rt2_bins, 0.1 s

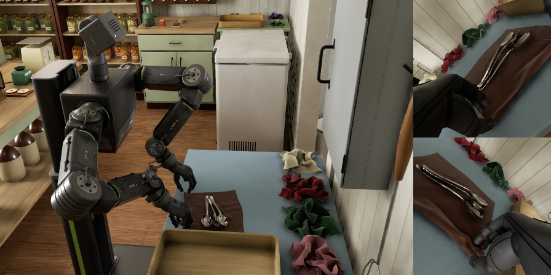R 354 -236 794, 1 0 -100, 100 10 1, 17, tips 13 25 104, 20 54 105, 5 54 106, -8 34 55, -18 33 50. L 333 -35 793, 5 -1 -100, -100 2 -5, 16, tips 12 -25 104, 19 -53 106, 5 -54 105, -8 -34 56, -18 -33 50. Base. Camera 596 -1253 1675, -13 87 -47, 99 13 -3

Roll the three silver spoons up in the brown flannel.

0 132 130 130 129 130 129 183 128 130 128 128 126 128 128 126 128 128 128 128 128 128 128 128 128 128 128 126 128 191 128 128 128 128 129 128 128 128 128 128 128 128 128 128 128 128 128 128
